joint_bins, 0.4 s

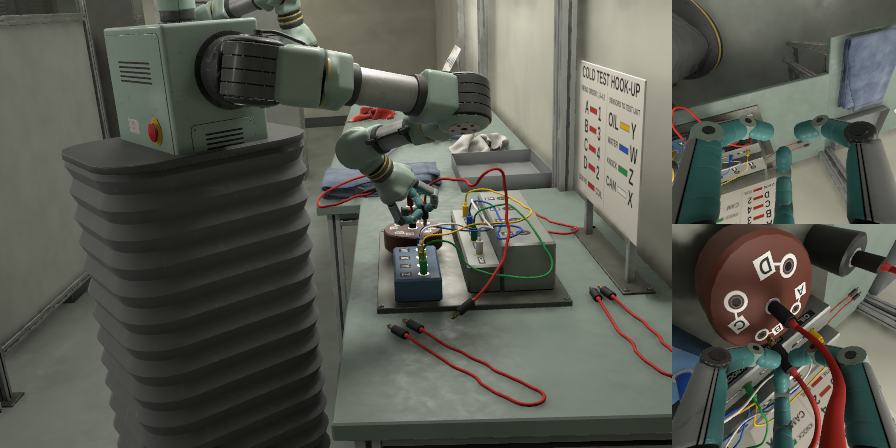R joints 77 22 -114 120 57 -109 151, 507 -78 116, 70 -5 -71, 71 -5 70, 12, tips 0 -13 130, 13 7 132, -14 5 133. L joints 106 56 -84 116 134 -122 -8, 475 291 380, 26 5 -97, 33 94 13, 25, tips 0 21 133, 18 -11 133, -18 -10 132. Torso joints 468. Base. Camera -497 -1197 561, 54 79 -29, 81 -58 -8

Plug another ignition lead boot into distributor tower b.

125 130 127 124 121 135 123 1 128 130 127 126 127 128 130 128 127 128 128 128 128 128 128 128 46 128 128 128 128 128 128 128 128 128 128 128 128 128
